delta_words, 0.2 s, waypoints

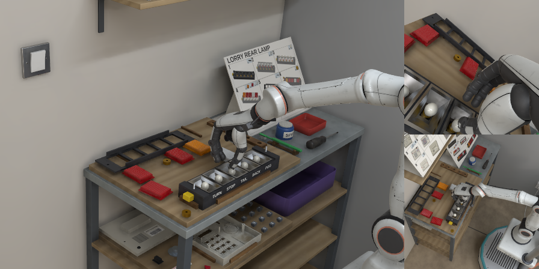R 140 882 1613, -3 100 7, -74 -7 67, 30, tips 21 41 177, 34 92 178, 9 92 178, -14 57 94, -31 56 85. Camera 969, 3 45 89, 100 -7 0

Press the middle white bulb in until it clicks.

R right 1 down 7 open 1t500500500i500500500m500500500r500500500l501500500
